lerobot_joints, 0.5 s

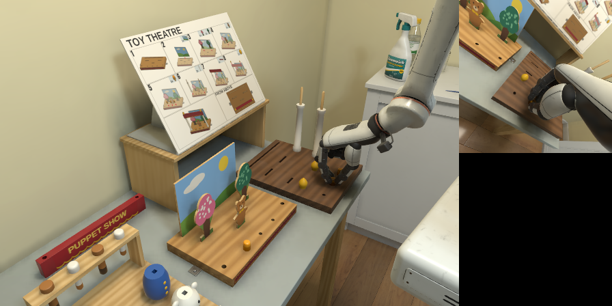R joints 36 32 137 -44 -38 18, 481 -169 27, 7 -6 -100, 98 19 6, 3, tips 21 53 176, 34 76 178, 8 80 178, -14 58 86, -30 57 77. Torso joints 576. Base. Camera 73 630 610, 62 -60 -50, -70 -71 -2
{"j1.pos": 36.2, "j2.pos": 31.8, "j3.pos": 136.8, "j4.pos": -43.5, "j5.pos": -38.4, "j6.pos": 18.0, "grip.pos": 3, "thumb_x.pos": 21.4, "thumb_y.pos": 53.3, "thumb_z.pos": 176.2, "index_x.pos": 33.7, "index_y.pos": 76.0, "index_z.pos": 177.6, "middle_x.pos": 8.3, "middle_y.pos": 80.1, "middle_z.pos": 177.5, "ring_x.pos": -13.8, "ring_y.pos": 57.6, "ring_z.pos": 85.8, "little_x.pos": -30.0, "little_y.pos": 57.0, "little_z.pos": 77.3, "t1.pos": 576.0, "forward.pos": 0.0, "left.pos": 0.0, "turn_left.pos": 0.0}

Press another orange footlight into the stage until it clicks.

{"j1.pos": 36.1, "j2.pos": 28.0, "j3.pos": 137.8, "j4.pos": -47.4, "j5.pos": -36.5, "j6.pos": 21.6, "grip.pos": 0, "thumb_x.pos": 21.4, "thumb_y.pos": 63.3, "thumb_z.pos": 173.2, "index_x.pos": 32.3, "index_y.pos": 72.2, "index_z.pos": 175.9, "middle_x.pos": 8.2, "middle_y.pos": 75.5, "middle_z.pos": 175.7, "ring_x.pos": -14.7, "ring_y.pos": 59.1, "ring_z.pos": 80.3, "little_x.pos": -30.2, "little_y.pos": 58.5, "little_z.pos": 73.0, "t1.pos": 576.1, "forward.pos": 0.0, "left.pos": 0.0, "turn_left.pos": 0.0}
